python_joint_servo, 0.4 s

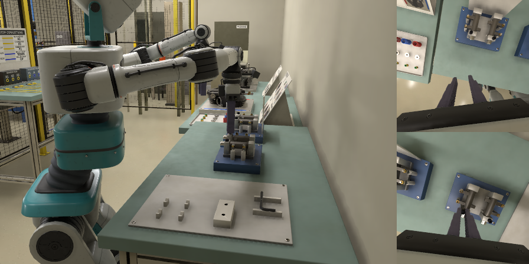R joints 99 -6 -94 57 -80 91 -107, 507 68 952, 0 0 -100, -18 -98 0, 12. L joints 95 63 -73 86 90 -112 -157, 470 421 1028, 0 0 -100, 0 -100 0, 34. Torso joints 332. Base. Camera 194 -1075 1282, 16 95 -28, 99 -17 0
right.servo_j([1.730, -0.102, -1.642, 1.001, -1.395, 1.584, -1.866])
right.gripper.move(0.012)
left.servo_j([1.655, 1.105, -1.267, 1.495, 1.579, -1.951, -2.746])
left.gripper.move(0.034)
torso.move(0.332)
base.move(0.000, 0.000, 0.000)

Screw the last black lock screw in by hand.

right.servo_j([1.747, -0.105, -1.672, 0.999, -1.361, 1.566, -0.954])
right.gripper.move(0.000)
left.servo_j([1.655, 1.106, -1.267, 1.494, 1.580, -1.951, -2.746])
